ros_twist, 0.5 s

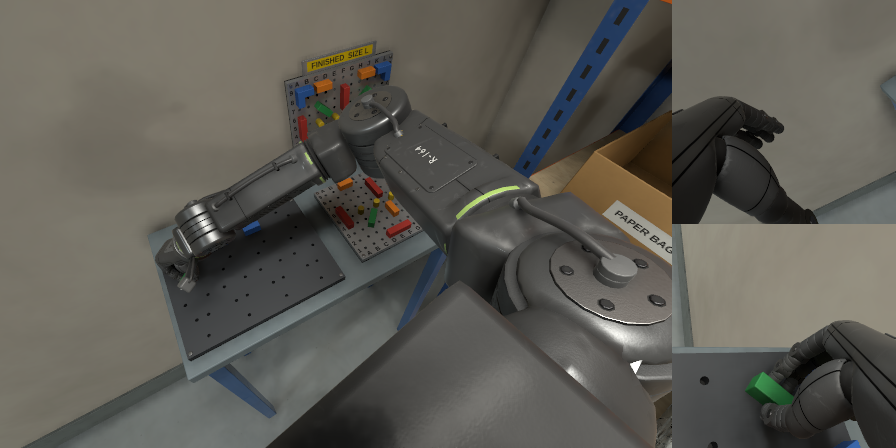R 529 -3 911, 0 0 -100, 80 60 0, 14, tips 12 25 104, 20 52 106, 5 52 105, -8 34 56, -18 33 50. L 460 221 1208, 0 0 -100, -100 0 0, 81, tips 13 10 103, 18 -89 104, 3 -90 105, -11 -90 102, -24 -88 86. Base. Head -38 53. Camera 112 -45 1480, 47 -38 -80, -62 -78 0

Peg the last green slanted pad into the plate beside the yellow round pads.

right_twist: {linear: {x: 0.001, y: 0.000, z: 0.000}, angular: {x: 0.00, y: 0.00, z: 0.00}}
right_gripper: {position: 0.000}
right_thumb: {thumb_x: 0.004, thumb_y: 0.030, thumb_z: -0.010}
right_index: {index_x: -0.002, index_y: -0.015, index_z: -0.005}
right_middle: {middle_x: 0.000, middle_y: -0.012, middle_z: -0.007}
right_ring: {ring_x: 0.000, ring_y: 0.000, ring_z: -0.002}
right_little: {little_x: 0.001, little_y: 0.000, little_z: -0.003}
left_twist: {linear: {x: 0.000, y: 0.000, z: 0.000}, angular: {x: 0.00, y: 0.00, z: 0.00}}
left_gripper: {position: 0.081}
left_thumb: {thumb_x: 0.000, thumb_y: 0.000, thumb_z: 0.000}
left_index: {index_x: 0.000, index_y: 0.000, index_z: 0.000}
left_middle: {middle_x: 0.000, middle_y: 0.000, middle_z: 0.000}
left_ring: {ring_x: 0.000, ring_y: 0.000, ring_z: 0.000}
left_little: {little_x: 0.000, little_y: 0.000, little_z: 0.000}
cmd_vel: {linear: {x: 0.000, y: 0.000}, angular: {z: 0.000}}
head: {pan: 0.00, tilt: 0.00}
